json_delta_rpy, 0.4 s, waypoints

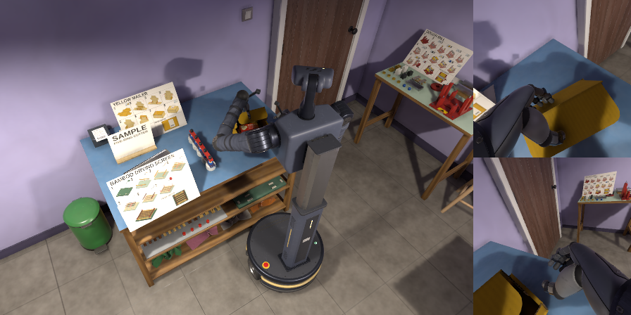R 502 -146 978, 68 19 -71, 27 -96 0, 30, tips 15 24 125, 21 69 125, 3 70 125, -12 69 121, -28 72 109. L 570 38 1004, -20 -21 -95, -98 7 19, 68, tips 15 -9 124, 21 -86 126, 4 -97 126, -12 -94 122, -27 -84 110. Base. Camera -896 777 2397, 61 -28 -74, -41 -91 0

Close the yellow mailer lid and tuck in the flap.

{"right": {"position": {"x": -0.2, "y": -0.3, "z": 0.2}, "grip": 0.32, "thumb": {"thumb_x": 0.5, "thumb_y": -0.4, "thumb_z": -0.1}, "index": {"index_x": -0.5, "index_y": 0.5, "index_z": 0.1}, "middle": {"middle_x": 0.0, "middle_y": 0.1, "middle_z": 0.0}, "ring": {"ring_x": 0.0, "ring_y": 0.7, "ring_z": 0.3}, "little": {"little_x": -0.1, "little_y": 0.1, "little_z": 0.0}}, "left": {"position": {"x": 0.9, "y": -5.2, "z": -6.3}, "rotation": {"roll": 2.0, "pitch": -4.5, "yaw": -0.3}, "grip": 0.50, "thumb": {"thumb_x": 0.0, "thumb_y": -6.2, "thumb_z": 0.0}, "index": {"index_x": 0.0, "index_y": 4.3, "index_z": 0.0}, "middle": {"middle_x": 0.0, "middle_y": 4.1, "middle_z": 0.0}, "ring": {"ring_x": 0.0, "ring_y": 3.5, "ring_z": -0.3}, "little": {"little_x": 0.3, "little_y": -3.3, "little_z": -0.5}}}
